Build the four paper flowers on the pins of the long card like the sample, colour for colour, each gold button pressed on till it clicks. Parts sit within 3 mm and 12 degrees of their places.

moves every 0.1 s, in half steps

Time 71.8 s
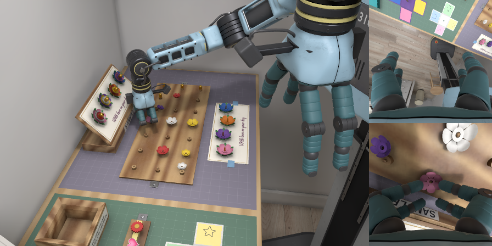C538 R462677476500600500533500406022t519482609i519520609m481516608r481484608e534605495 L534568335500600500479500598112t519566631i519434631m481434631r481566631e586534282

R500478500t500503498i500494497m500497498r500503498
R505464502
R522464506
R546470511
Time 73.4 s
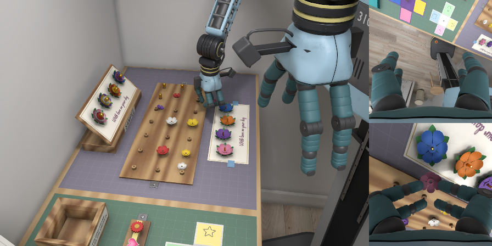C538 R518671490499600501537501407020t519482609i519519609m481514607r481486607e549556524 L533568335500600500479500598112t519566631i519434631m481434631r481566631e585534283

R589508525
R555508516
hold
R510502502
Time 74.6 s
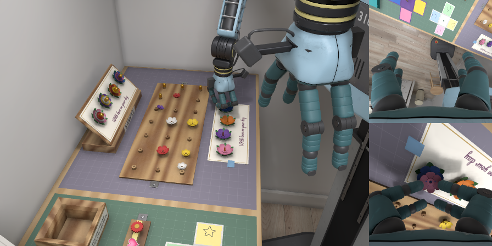C538 R527674493501600500535500406020t519482609i519519609m481514607r481486607e548552523 L534568335500600500479500598112t519566631i519434631m481434631r481566631e586534282

R502512499
R502514499
R503516501t500502499i500497498
Rt500501500i500499499
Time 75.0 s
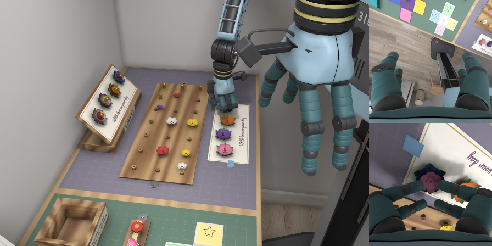C538 R527677493501600500535500406020t519482609i519519609m481514607r481486607e549555524 L534568335500600500479500598112t519566631i519434631m481434631r481566631e586534282

R502504499t500499500i500501500m500501500r500499500
R502496499t500497500i500503500m500503500r500497500
R502492499t500494500i500505500m500506500r500494500
R502490499t500492502i500507502m500511503r500489503
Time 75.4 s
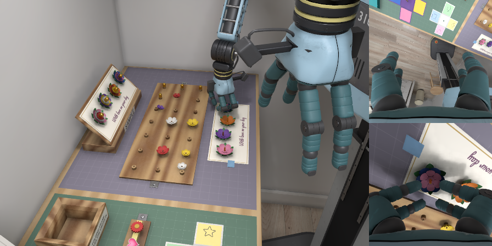C538 R527677493500600500535500406025t519479609i519521609m481516607r481484607e549556524 L534568335500600500479500598112t519566631i519434631m481434631r481566631e586534282

R502488499
R502480499m500507503r500493503
R499472498t500499500i500501500m500501500r500499500
R487470486t500503499i500497498m500496498r500504498e482472488
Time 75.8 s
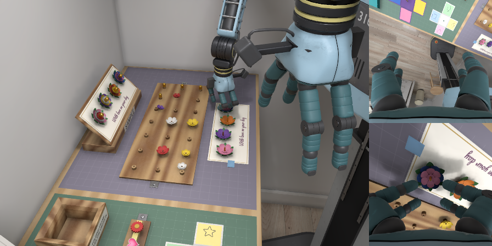C538 R527673493500600500535500406036t519474611i519526611m481525610r481475610e548552523 L534568335500600500479500598112t519566631i519434631m481434631r481566631e586534282

R472474469498504501500m500498499r500502499
R449482441498506501500t500502499m500498499r500502499
R428486422501508502500t500501499m500501500r500499500
R420490419501510502500e593694519
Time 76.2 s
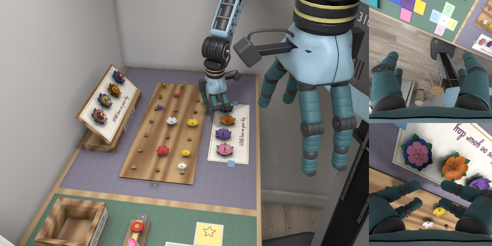C538 R518671483500600500533500406030t519476609i519523609m481523609r481477609e549557524 L534568335500600500479500598112t519566631i519434631m481434631r481566631e586534282

R419492421501512502500e588718493
R417496418498512501500e544706455
R414500404500512500500
R408500396500510500500
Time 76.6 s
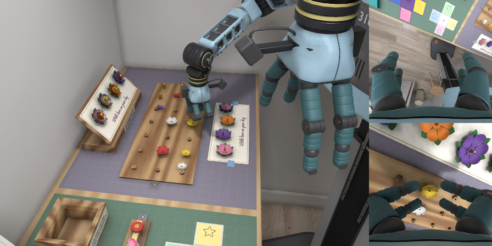C538 R504670471501600500525500403030t519477609i519523609m481523609r481477609e560590520 L534568335500600500479500598112t519566631i519434631m481434631r481566631e586534283

R405498393501510502500
R405496395501510502500
R406496396501510502500
R407498398499512503500
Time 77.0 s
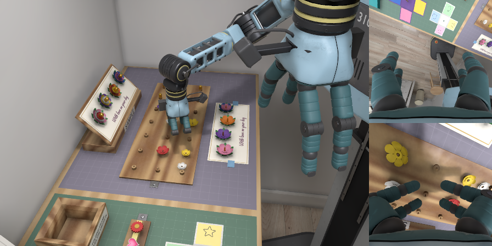C538 R488670453501600500520500402030t519477609i519523609m481523609r481477609e549608504 L534568335500600500479500598112t519566631i519434631m481434631r481566631e586534282

R406500401499512503500
R417502411499510503500
R433506429501508502500
R456506453
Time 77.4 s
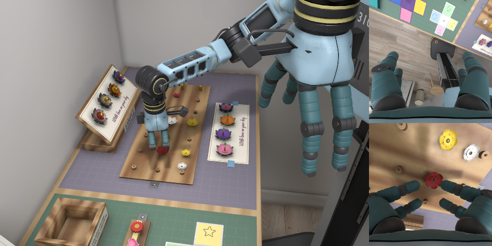C538 R475671439501600500514500401030t519477609i519523609m481523609r481477609e536612487 L533568334500600500479500598112t519566631i519434631m481434631r481566631e586534283

R477504477
hold
hold
hold
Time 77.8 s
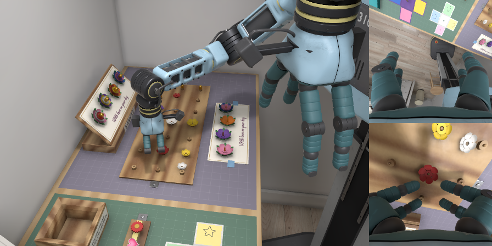C538 R473671437501600500514500401030t519477609i519523609m481523609r481477609e534612483 L534568335500600500479500598112t519566631i519434631m481434631r481566631e586534282

hold
R506504504499494503500
R511508506499488503500
R512514508499486503500
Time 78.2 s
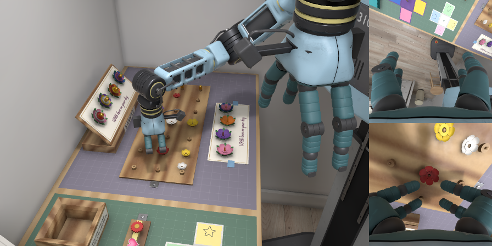C538 R474672438500600500517500402030t519477609i519523609m481523609r481477609e535612484 L534568334500600500479500598112t519566631i519434631m481434631r481566631e586534282

R507520506
R503524503500496500500
R503524501
R502518499
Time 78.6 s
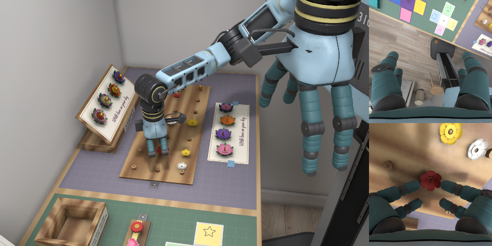C538 R474676438500600500520500402030t519477609i519523609m481523609r481477609e535613484 L534568335500600500479500598112t519566631i519434631m481434631r481566631e586534282

R503512501t500505500i500495500m500495500r500505500
R501506502
R501504502t500505500
Rt500505500i500495500m500495500r500505500
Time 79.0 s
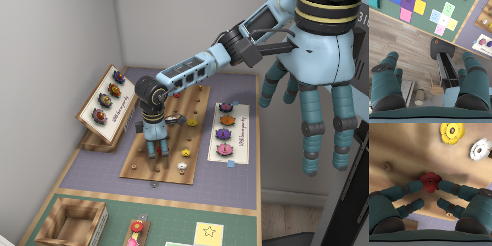C538 R474677438500600500520500402022t519481609i519520609m481519609r481481609e536613484 L534568335500600500479500598112t519566631i519434631m481434631r481566631e586534282

Rt500505500i500501500r500505500
R503498501t500501500i500499500m500500501r500501500
R503492501t500501499i500496498m500499499r500501499
R503478501t500501498i500494497m500498498r500501498
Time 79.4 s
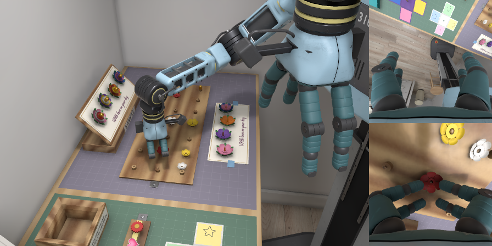C538 R474676438500600500520500402022t519482609i519520609m481516608r481484608e535613484 L534568335500600500479500598112t519566631i519434631m481434631r481566631e586534282

R503466503t500502498
R518464512t500504498i500494497m500497499r500502499
R536472524500498500500t500503499i500496498m500499500r500501500
R564480543500494500500i500496499m500500501r500500501
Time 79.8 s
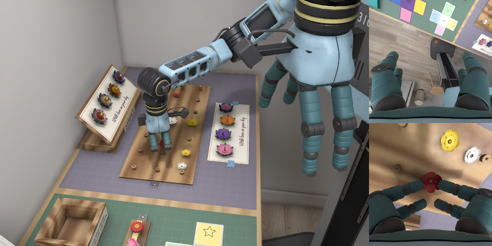C538 R477671440499600500521500402021t519482609i519519609m481514607r481486607e537612488 L534568334500600500479500598112t519566631i519434631m481434631r481566631e586534282

R586488559500492500500
R599492571500490500500i500495498
R608496576499490498500t500503499m500499500r500501500
R611498577499490498500i500494497m500499499r500502499
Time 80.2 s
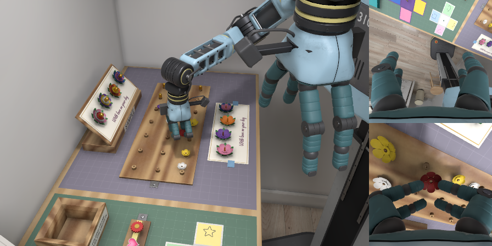C538 R491670450498600500525500403020t519483609i519519609m481514608r481485608e547609502 L534568335500600500479500598112t519566631i519434631m481434631r481566631e586534282

R611500577501490497500m500498499
R611500577501490497500
R611502577501490497500t500504498
R612502579499490498500
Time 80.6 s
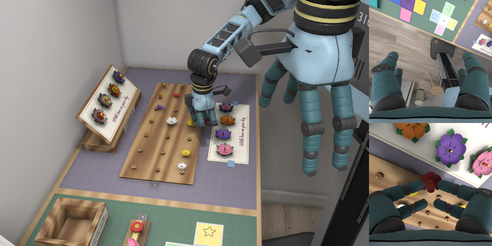C538 R508670463499600500530500405019t519483609i519519609m481513607r481487607e559595518 L534568335500600500479500598112t519566631i519434631m481434631r481566631e586534282

R610506575499490498500
R593508561499490498500
R571512544499492498500
R543508525
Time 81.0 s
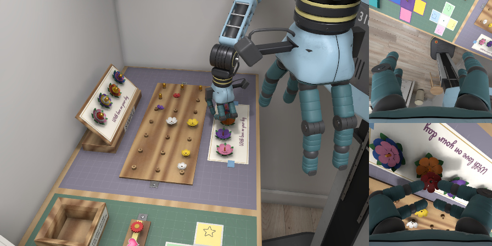C538 R525672474499600499535500406019t519483609i519519609m481513607r481487607e557571526 L534568335500600500479500598112t519566631i519434631m481434631r481566631e586534283

Rt500502499i500496498m500501501r500499501
Rm500502501
hold
hold
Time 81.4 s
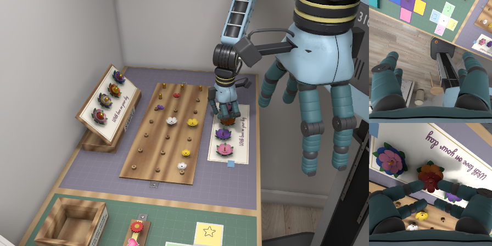C538 R526672475499600499536500407019t519483609i519519609m481514608r481486608e555567526 L534568335500600500479500598112t519566631i519434631m481434631r481566631e586534282

hold
R500506500502498499500
R500512500
R502514499502500499500
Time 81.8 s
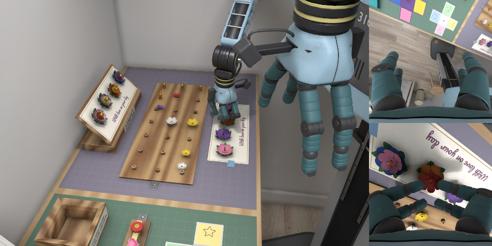C538 R526673475500600500537500407019t519483609i519519609m481514608r481486608e556569526 L534568335500600500479500598112t519566631i519434631m481434631r481566631e586534282

R502512499
R502512499
R502514499
R502516499
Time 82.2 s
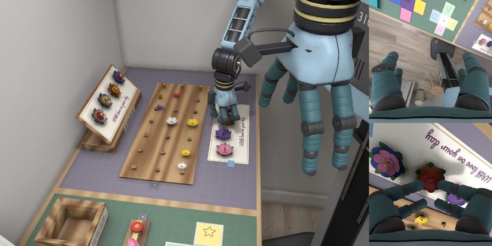C538 R526676475500600500536500407019t519483610i519519609m481514608r481486608e559574526 L534568335500600500479500598112t519566631i519434631m481434631r481566631e586534282

R502516499t500502499i500497499
Rt500501500i500499500
Rt500499500i500501500m500501500r500499500
R502496499t500496500i500503500m500504500r500496500
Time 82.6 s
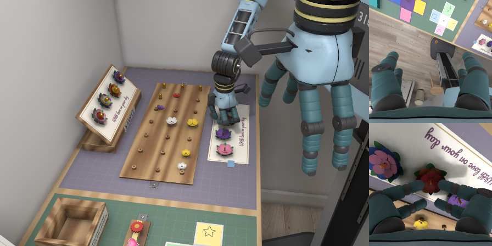C538 R526677475500600500536500407021t519482610i519519610m481515608r481486608e561577526 L534568335500600500479500598112t519566631i519434631m481434631r481566631e586534283

R503492501t500494500i500505500m500506500r500494500
R503490501t500491501i500507501m500510502r500489502
R502488499m500509503r500491503
R502480499t500496501r500493503
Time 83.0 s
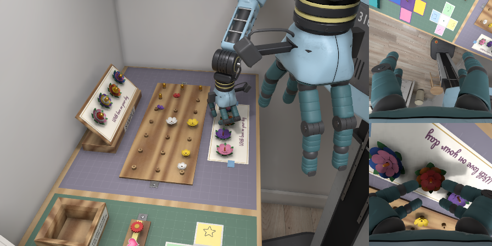C538 R526676475500600500536500407036t519474611i519526611m481524610r481476610e560575526 L534568335500600500479500598112t519566631i519434631m481434631r481566631e586534283

R498472501t500503499i500498499m500500499r500499500
R484470498500504500500t500502499m500495498r500504498
R464474496500512500500t500503499m500498499r500502499
R431482492500522500500t500501499i500498499m500498499r500502499
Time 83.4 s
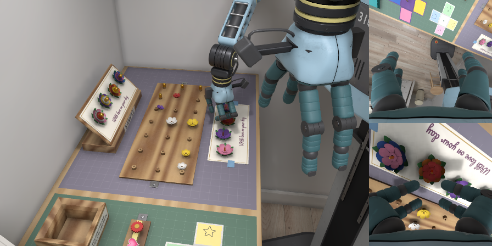C538 R523672475500600500533500405031t519476610i519524610m481522609r481477609e557571526 L534568335500600500479500598112t519566631i519434631m481434631r481566631e586534283

R405488490500530500500i500499499m500501500r500499500
R388492487500534500500
R385496484500534500500
R400498484500528500500
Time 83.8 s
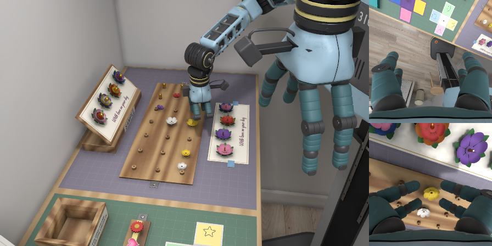C538 R505670473501600500515500401030t519477609i519523609m481523609r481477609e560589521 L534568335500600500479500598112t519566631i519434631m481434631r481566631e586534283

R422500485500522500500
R455500491501514502500
hold
R496498500
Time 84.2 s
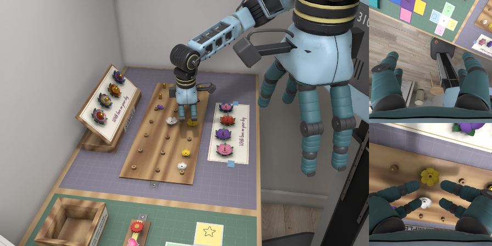C538 R497671472501600500507500400030t519477609i519523609m481523609r481477609e557597516 L533568335500600500479500598112t519566631i519434631m481434631r481566631e586534282

hold
hold
hold
R500514500
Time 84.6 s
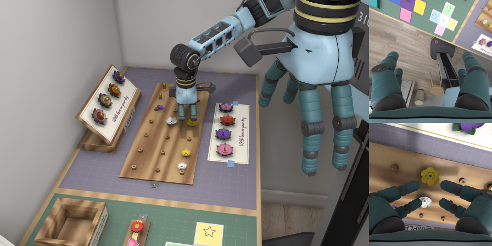C538 R497670472500600500507500400030t519477609i519523609m481523609r481477609e556597516 L534568335500600500479500598112t519566631i519434631m481434631r481566631e586534282

R501528502
R501534502
R501530502
R502520499
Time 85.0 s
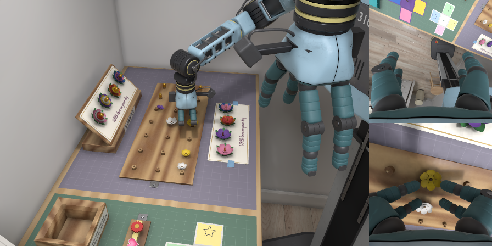C538 R497675472500600500507500400030t519477609i519523609m481523609r481477609e557599514 L534568335500600500479500598112t519566631i519434631m481434631r481566631e586534282

R502512499t500505500i500495500m500495500r500505500
R502508499
R503506501t500505500i500495500m500495500r500505500
Rt500505500i500495500m500495500r500505500
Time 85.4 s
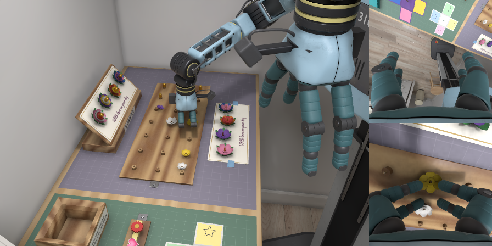C538 R497677472500600500507500400022t519481609i519519609m481518609r481481609e557600514 L534568335500600500479500598112t519566631i519434631m481434631r481566631e586534282

Rt500503500i500501500m500495500r500505500
R503498501t500501499i500498499m500499499r500501499
R502492499t500502498i500495497m500498498r500502498
R502478499
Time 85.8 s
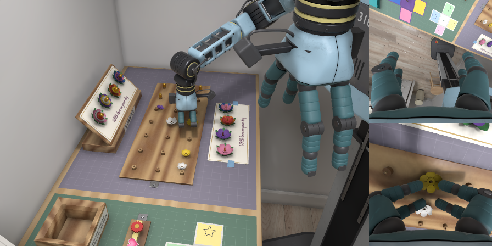C538 R497676472500600500507500400022t519482609i519520609m481515608r481485608e557600514 L533568335500600500479500598112t519566631i519434631m481434631r481566631e586534282

R504466498t500503499r500502499
R517464493498496501500t500503499i500496498r500501500
R533472481498488501500m500500501
R561480465500478500500
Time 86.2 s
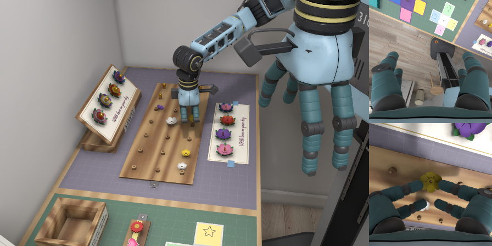C538 R498672471500600500509500400022t519482609i519520609m481514607r481486608e557597516 L534568335500600500479500598112t519566631i519434631m481434631r481566631e586534282

R582488452500470500500r500499500
R598494443500466500500
R601502442500466500500
R587508450500470500500i500495498m500500499
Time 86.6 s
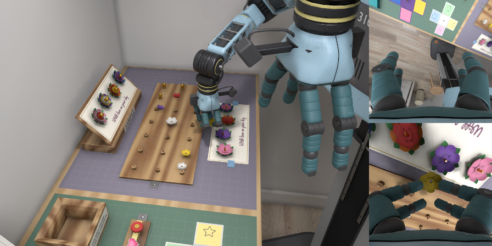C538 R514671461499600500528501404022t519482609i519520609m481514608r481485608e560594519 L534568335500600500479500598112t519566631i519434631m481434631r481566631e586534283

R569512462499476498500m500499499r500501500
R542510476i500496498m500500499
R521506489499492498500
Rm500501500
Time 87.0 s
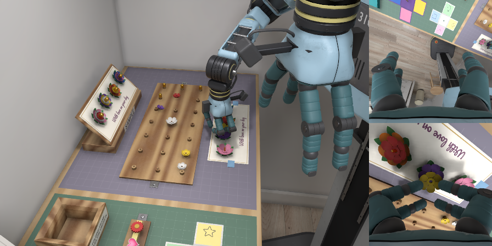C538 R521672458500600500536500407022t519482609i519520609m481514607r481486608e562596518 L534568335500600500479500598112t519566631i519434631m481434631r481566631e586534283

Rr500499500
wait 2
R500504500
R500512500
R502514499
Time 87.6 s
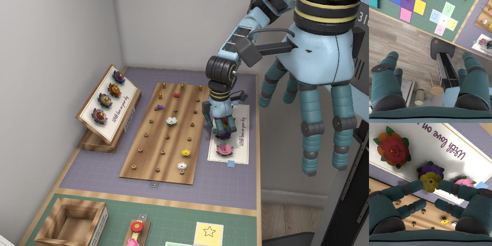C538 R521673457500600500537500407022t519482609i519520609m481515607r481485608e562596518 L534568335500600500479500598112t519566631i519434631m481434631r481566631e586534283

R503512501
R503512501
R503512501
R502516499
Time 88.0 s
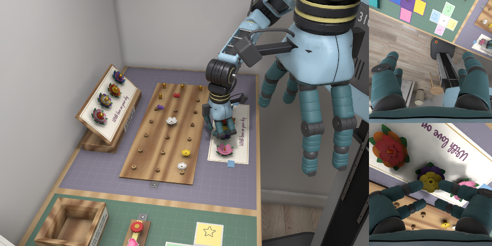C538 R521675457500600500537500407022t519482609i519520609m481515607r481485608e563597517 L534568335500600500479500598112t519566631i519434631m481434631r481566631e586534283

R502516499t500502499i500497498
Rt500501500i500499500
R500504500t500499500i500501500m500501500r500499500
R500496500t500496500i500504500m500503500r500496500
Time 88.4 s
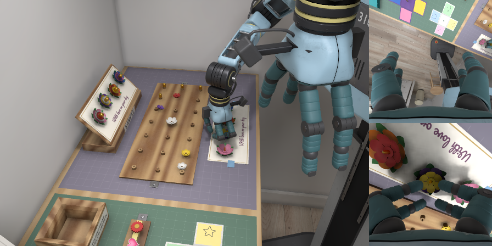C538 R521677457500600500537500407022t519482610i519520610m481515607r481485608e563598517 L534568335500600500479500598112t519566631i519434631m481434631r481566631e586534283

R501492502t500494500i500505500m500506500r500494500
R503490501t500493502i500506502m500510503r500491503
R503488501i500504501r500492503
R502480499t500497501m500506503
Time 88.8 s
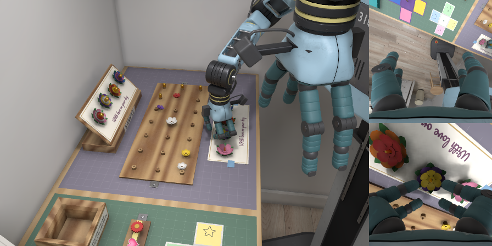C538 R521676458500600500537500407035t519474611i519525611m481523609r481477610e563598517 L534568335500600500479500598112t519566631i519434631m481434631r481566631e586534283

R498472501500502500500t500502498i500498498m500500499r500500499
R483470507500506500500m500499499
R462474518500514500500m500498499r500502499
R426482531500522500500t500502499i500497499m500497499r500503499
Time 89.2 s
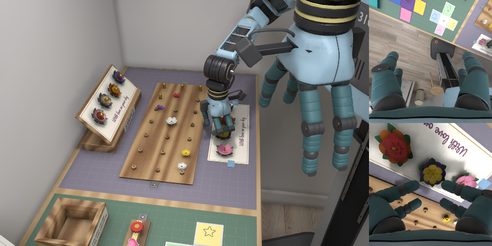C538 R519672458500600500534500406032t519476609i519524609m481524609r481476609e562596518 L534568335500600500479500598112t519566631i519434631m481434631r481566631e586534283

R399486543500530500500t500501500i500499500m500499500r500501500
R380492549500534500500
R371494555500538500500
R368500554501538502500
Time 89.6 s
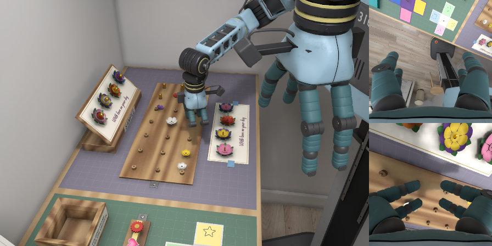C538 R501670466501600500517500401030t519477609i519523609m481523609r481477609e557599515 L534568335500600500479500598112t519566631i519434631m481434631r481566631e586534283

R373502554501538502500
R395506544501532502500
R421508534501524502500
R452506520501516502500
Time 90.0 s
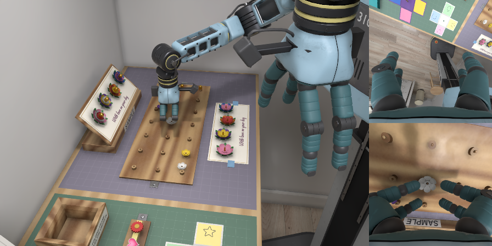C538 R482671473501600499498499400030t519477609i519523609m481523609r481477609e549603508 L534568335500600500479500598112t519566631i519434631m481434631r481566631e586534282

hold
hold
hold
hold
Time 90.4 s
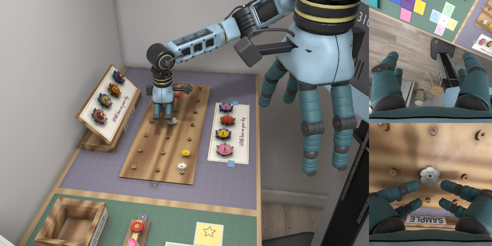C538 R479672475501600500494500400030t519477609i519523609m481523609r481477609e547604507 L534568335500600500479500598112t519566631i519434631m481434631r481566631e586534282

hold
R503510501501502502500
R505520502
R505528502501504502500
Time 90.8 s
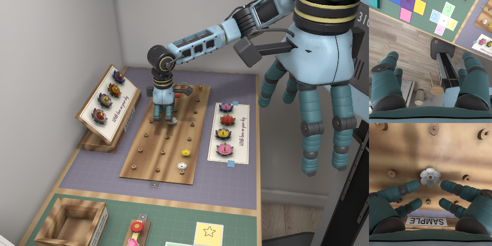C538 R479674475500600500493500400030t519477609i519523609m481523609r481477609e548604507 L534568335500600500479500598112t519566631i519434631m481434631r481566631e586534282

R504526500
R503520501
R502512499t500505500i500495500m500495500r500505500
R502506499
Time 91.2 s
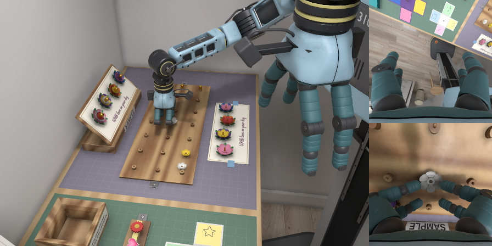C538 R479677475500600500492500400025t519479609i519521609m481521609r481479609e548606506 L534568335500600500479500598112t519566631i519434631m481434631r481566631e586534282

R502504499t500505500i500495500m500495500r500505500
Rt500505500i500495500m500495500r500505500
Rt500505500i500495500m500496500r500504500
R503500501t500501499i500498499m500499499r500501499
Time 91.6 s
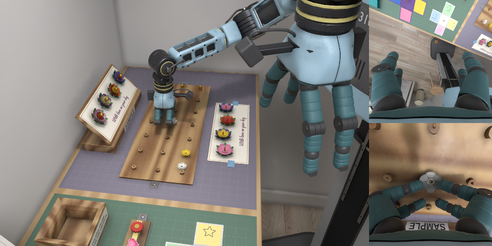C538 R479677475500600500492500400021t519482610i519520610m481515609r481485609e548606506 L534568335500600500479500598112t519566631i519434631m481434631r481566631e586534282

R503492501t500502498i500495497m500498498r500502498
R501480502
R504466498t500504498i500494497m500497499r500503499
R516464487500494500500m500498499r500502499
